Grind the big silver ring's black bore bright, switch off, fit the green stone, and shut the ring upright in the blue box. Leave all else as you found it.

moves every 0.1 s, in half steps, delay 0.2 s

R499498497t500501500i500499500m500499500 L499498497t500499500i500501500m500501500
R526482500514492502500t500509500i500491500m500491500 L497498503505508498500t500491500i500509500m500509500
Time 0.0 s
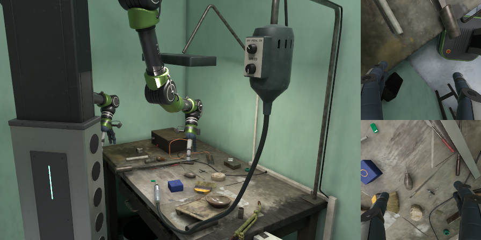C514 R509634602500600500519500598126t500425646i512574647m488574647e476548547 L399634632500600500481500402126t500575645i512426647m488426647e369544576

R566454502536480502500t500512500i500488500m500488500 L495498513511520494500t500488500i500512500m500512500
R604424501554468501500t500511499i500489499m500489499 L493498521519534491500t500489500i500511500m500511500
R621400493564460499500t500510499i500490499m500490499 L492496525522540490500t500489500i500511500m500511500
R622388485564458493500t500511500i500489500m500489500 L491494522522544490500t500489500i500511500m500511500
R615380475564456488500t500512500i500488500m500488500 L487492521520546493500t500489500i500511500m500511500
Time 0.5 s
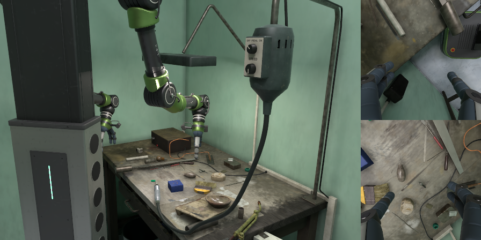C514 R522625603497597523506477597102t500439645i512559647m488559647e475550538 L399634635504600507468508406103t500561646i512440647m488440647e368546574

R607374469561456480500t500512500i500488500m500488500 L485488520519546495500t500489500i500511500m500511500
R599370466559456475500t500512500i500488500m500488500 L482484516517548496500t500489500i500511500m500511500
R594366462556456470500t500512500i500488500m500488500 L479482513514548497500t500489500i500511500m500511500
R587364459554456464500t500512500i500488500m500488500 L477480508513548501500t500489500i500511500m500511500
R582360455550456458500t500512500i500488500m500488500 L474478504510548502500t500489500i500512500m500512500
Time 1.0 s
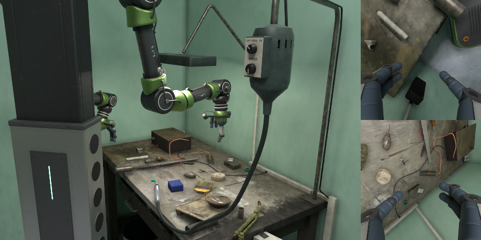C514 R544600599494580560474441576066t500458646i512541647m488541647e474552528 L396632639513598517440521423069t500544646i512457647m488457647e365548568

R577360452548458453500i500493500m500493500 L471476501507550505500t500496499i500503499m500503499
R574358449546460448500t500510498i500493499m500493499 L468474497504550506500t500484497i500512498m500512498
R570356447544462443500t500503500i500496500m500496500 L466472494501550509500t500496499i500503499m500503499
R567354446541464439500t500508498i500493499m500493499 L463470491498550510500t500484496i500513498m500513498
R562354446539468434500t500520494i500484496m500484496 L461468490498550510500t500504501i500499501m500499501
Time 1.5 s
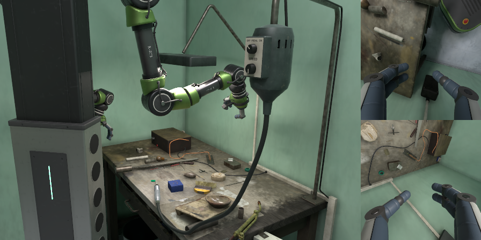C514 R560572591494558582436435541039t500472645i512528646m488528646e474553523 L391627639516597516417522448039t500527644i512471646m488471646e362550562

R557354444538470431500t500505499i500496499m500496499 L462466488495548511500
R554352440534472430500t500493502i500504501m500504501 L462464488495548511500t500508502
R550350439533476427500t500488504 L462464488493548512500
R546350437531478426500 L462464486493550512500
R542350437532482425500 L463462489493550510500
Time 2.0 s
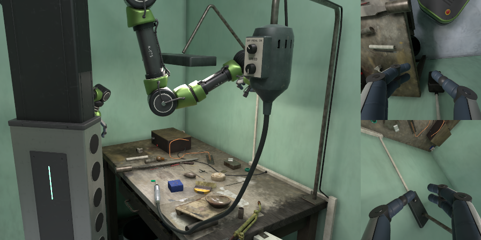C514 R572543580497537593407466511032t500475645i512524646m488524646e480552520 L383621637513599508403514479043t500531645i512471647m488471647e360552558

R537348438532484425500 L465462491495550511500
R532348435532486425500 L466462492497548512500
R527348436532488425500 L467460495497548512500
R524348434533492427500 L468460497499548513500
R519348434535494428500 L468460497499548513500
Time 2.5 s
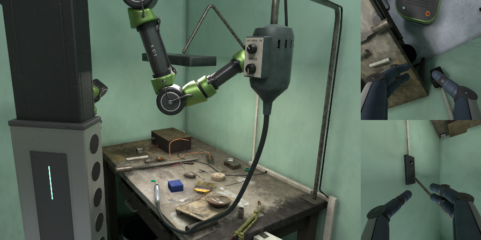C514 R581512568500517598401516498036t500473646i512526646m488526646e489550517 L377613636507600501401506512043t500531645i512470647m488470647e358553553

R513376445529496443500 L474468500500540511500
R506420466 L483480499
R501462483509498484500 L492490499500512504500
L496496500
R496496498
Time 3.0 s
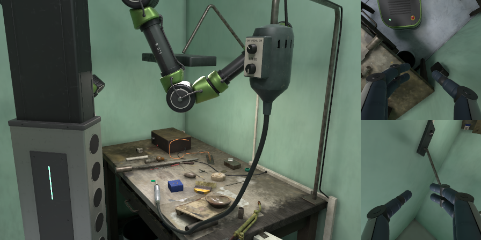C514 R584491559501501600413549500036t500473646i512526646m488526646e497547513 L373608635500600499406500535043t500531645i512470647m488470647e356553550

hold
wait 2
R495498496 L497498497
hold
hold
R494498498 L497500497
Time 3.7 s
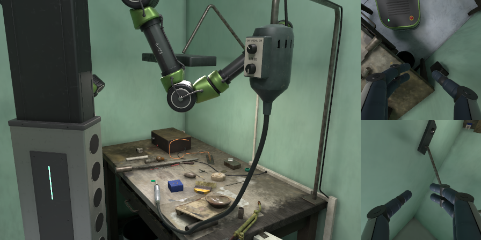C514 R584490559500500600413550500036t500473646i512526646m488526646e497546513 L372607635500600500407500536043t500531645i512470647m488470647e356553549

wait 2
R497502497 L496504498
R497514497e500518500 L498516499e500518500
R497534497e500536500 L498536499e500536500
R496552498e500552500 L498552499e500552500
R496560498e497558501 L498562499e500558500
R496558498e497558501 L498560499e500558500
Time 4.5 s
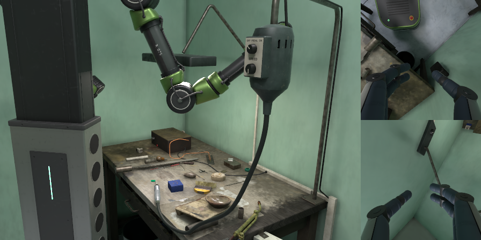C514 R583494558500500600413550500036t500473646i512526646m488526646e496551513 L372611635500600500407500536043t500531645i512470647m488470647e356557549

R496548498e503556499 L496550498e500556500
Re504538500 L496530498e500540500
R497512497
hold
hold
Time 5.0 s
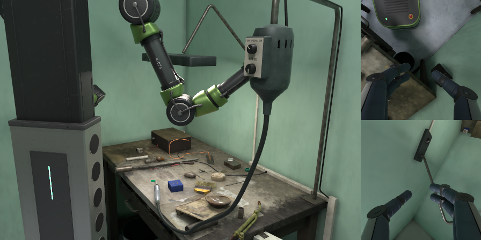C514 R583504559500500600413549500036t500473646i512526646m488526646e497560513 L372621635500600500407500536043t500531645i512470647m488470647e356567549

hold
hold
B500505494
R496498498 B501516482
B502529467
B502540454
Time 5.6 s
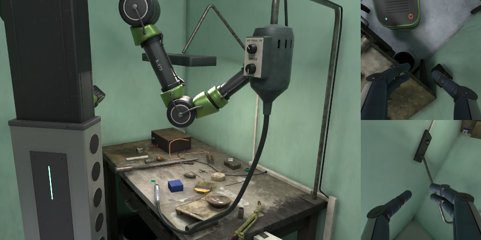C514 R584504557501500600413549501036t500473646i512526646m488526646e494560511 L373621636499600500407500537043t500531645i512470647m488470647e355567551

B503550443
B504558434
B506564427
B506567423
B507567422
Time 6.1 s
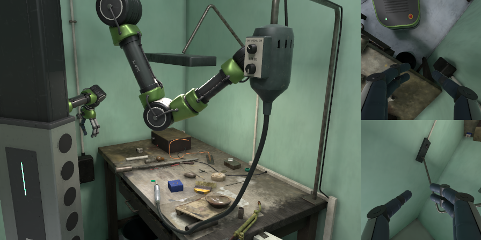C514 R565503528521500598415550518036t500473646i512526646m488526646e467560500 L374621646500600500416500554043t500531645i512470647m488470647e339567568

B507565424
B506561429
B504554437
B503545447
B502535459
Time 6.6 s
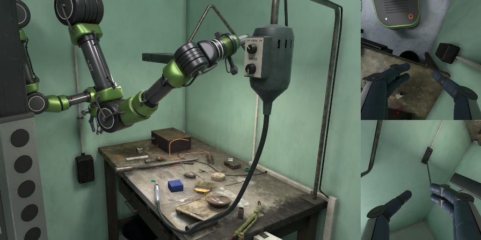C514 R533503496546500589423550540036t500473646i512526646m488526646e432560495 L380621661500600500433500575043t500531645i512470647m488470647e326567594

B501524473
B501511487
B501500490
B503493481
B505487464
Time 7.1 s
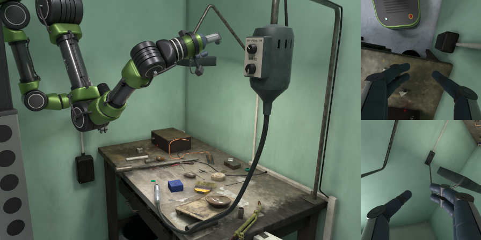C514 R517503486556500583428550548036t500473646i512526646m488526646e421560495 L384621667500600499442500581043t500531645i512470647m488470647e324567603

B508483449
B509479437
B510477430
B510475428
B510476430
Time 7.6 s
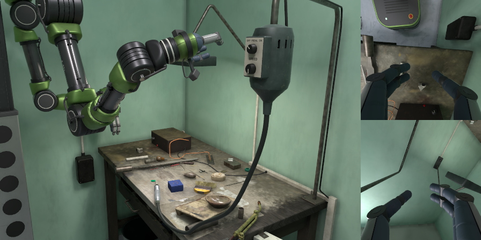C514 R515504458567500575435550558036t500473646i512526646m488526646e420560481 L408621656500600500454500589044t500531645i512470647m488470647e339567602

L496498498 B509478435
B508482445
B506487459
B504492476
hold
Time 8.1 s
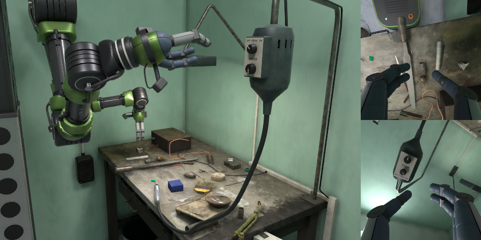C514 R501504413582500557451549572036t500473646i512526646m488526646e414560459 L444621630499600500476500597044t500531645i512470647m488470647e364567595

hold
hold
hold
hold
R543502505504502502500t500502500i500499501m500499501
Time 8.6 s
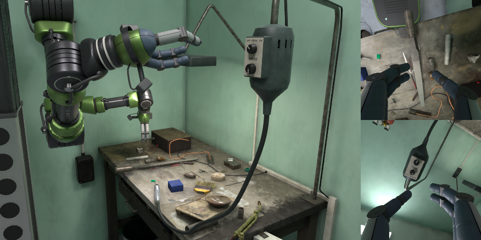C514 R497503407585500553454550573036t500473646i512526646m488526646e413560455 L449621626499600500480500598044t500531645i512470647m488470647e368567593

R586502517507504503500t500504499i500498500m500498500
R623500528509506504500t500513496i500491498m500491498
R632500532510506507500t500504499i500497499m500497499
R621500532508506506500t500497501i500501500m500501500 L497500503
R603500529i500503501m500503501
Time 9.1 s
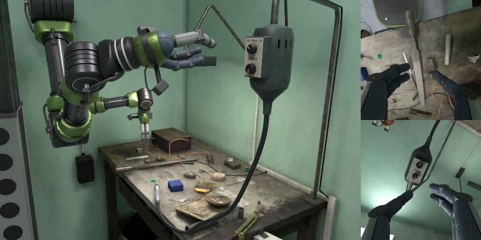C514 R511504409586500552454546576024t500481643i512521645m488521645e419559455 L450621626499600500480500598044t500531645i512470647m488470647e369567593

R578500527504504502500i500502501m500502501
R557498524
R533496519
R516498513
hold
